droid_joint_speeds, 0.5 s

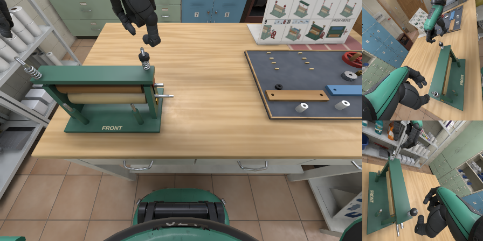R joints 121 25 -81 108 83 -73 42, 462 81 223, 5 -3 -100, 70 71 2, 18, tips 16 23 107, 17 70 108, 6 43 74, -10 41 64, -22 40 58. L joints 91 89 -45 109 117 -87 -18, 433 338 253, -4 -3 -100, -70 72 1, 23, tips 15 -28 125, 23 -66 126, 6 -65 125, -10 -41 66, -22 -39 60. Torso joints 157. Base. Head 0 46. Camera 180 0 378, 50 0 -87, 0 -100 0

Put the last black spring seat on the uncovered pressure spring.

[0.05, -0.03, 0.08, -0.09, 0.09, -0.08, -0.07, 0.81, 0.000, 0.000, 0.000, 0.000, 0.000, 0.000, 0.000, 0.000, 0.000, 0.000, -0.002, 0.001, 0.001, -0.002, 0.003, 0.00, 0.00, 0.00, 0.00, 0.00, 0.00, 0.00, 0.77, 0.000, 0.000, 0.000, 0.000, 0.000, 0.000, 0.000, 0.000, 0.000, 0.000, 0.000, 0.000, 0.000, 0.000, 0.000, 0.000, 0.000, 0.000, 0.000, 0.00, 0.00]
